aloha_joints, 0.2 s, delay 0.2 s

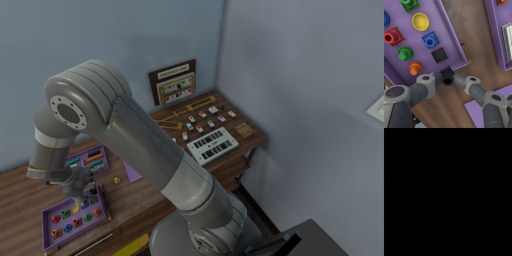R joints -27 37 17 108 -37 44 81, 480 326 89, 8 -5 -100, 85 -52 9, 14, tips 0 -20 175, 30 111 167, 0 17 178, -30 116 165. Torso joints 818. Base. Camera 4 115 843, 54 -36 -76, -55 -83 0
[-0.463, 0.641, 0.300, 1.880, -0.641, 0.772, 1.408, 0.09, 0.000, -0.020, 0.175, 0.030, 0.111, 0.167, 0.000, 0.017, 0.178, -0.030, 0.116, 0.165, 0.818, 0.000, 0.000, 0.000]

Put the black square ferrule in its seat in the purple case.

[-0.515, 0.698, 0.284, 1.831, -0.652, 0.768, 1.463, 0.00, 0.000, -0.017, 0.175, 0.030, 0.112, 0.167, 0.000, 0.013, 0.176, -0.030, 0.117, 0.164, 0.817, 0.000, 0.000, 0.000]
